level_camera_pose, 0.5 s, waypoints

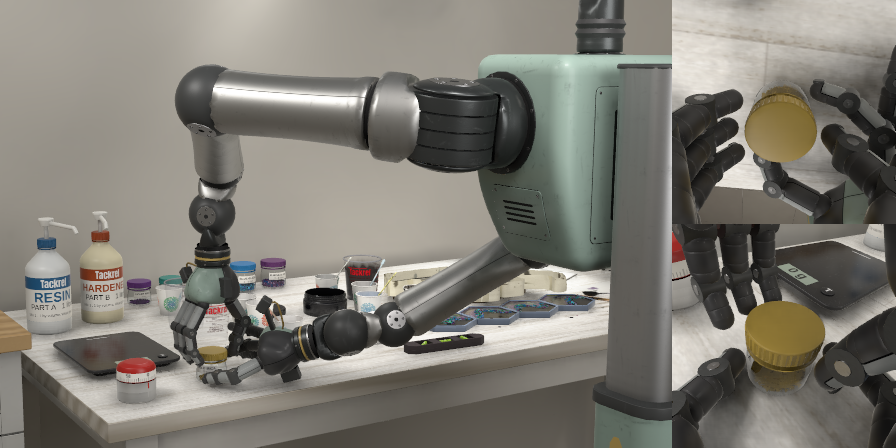R -196 525 1767, -93 31 19, 13 -20 97, 58, tips 0 -39 145, 23 103 129, 0 37 147, -23 98 133. L -203 496 1766, 0 100 0, 82 0 57, 62, tips 0 38 145, 23 -38 147, 0 -42 147, -23 -38 146. Camera 548, 0 16 99, 100 -1 0
R451631692407531519513480597058t500500500i500500500m500500500r500500500 L449624691500600500582500557062t500500500i500500500m500500500r500500500

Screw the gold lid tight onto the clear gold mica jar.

Rr500505495 L449624692500600500581500559058t500501500i500501500m500505500r500501500
